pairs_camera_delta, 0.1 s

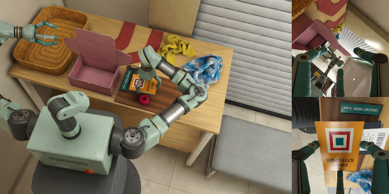R 2 -73 1399, -3 49 87, 66 -65 38, 111, tips 0 -66 147, 55 30 147, -55 30 147. L -473 -318 1354, 93 0 36, -5 -99 14, 77, tips 0 47 146, 40 -23 147, -40 -23 147. Base. Camera 2128, 4 -49 -87

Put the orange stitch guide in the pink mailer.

R: position x=-72 y=-7 z=+2 rotation rx=+0.1 ry=+0.4 rz=+1.5 grip=-15 thumb thumb_x=+0 thumb_y=+14 thumb_z=+1 index index_x=-17 index_y=-12 index_z=+0 middle middle_x=+17 middle_y=-11 middle_z=+0 | L: position x=+0 y=+0 z=+0 grip=+1 thumb thumb_x=+0 thumb_y=+0 thumb_z=+0 index index_x=+0 index_y=+0 index_z=+0 middle middle_x=+0 middle_y=+0 middle_z=+0 | base forward=+0 left=+0 turn_left=+0.0
